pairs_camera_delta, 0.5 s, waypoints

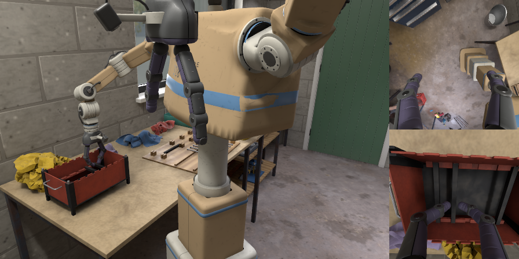R -427 142 1219, 0 94 33, -55 27 -79, 14, tips 0 -15 145, 0 15 147. L -31 -18 384, -1 94 34, -50 -30 81, 126, tips 0 75 146, 0 -74 147. Base. Camera 672, 1 -94 -34

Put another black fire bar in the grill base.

R: position x=+0 y=-55 z=-20 rotation rx=+0.0 ry=+0.1 rz=-0.2 grip=+2 thumb thumb_x=+0 thumb_y=-1 thumb_z=+1 index index_x=+0 index_y=+0 index_z=+0 | L: position x=+0 y=+0 z=+0 rotation rx=+0.0 ry=+0.0 rz=+0.1 | base forward=+0 left=+0 turn_left=+0.0
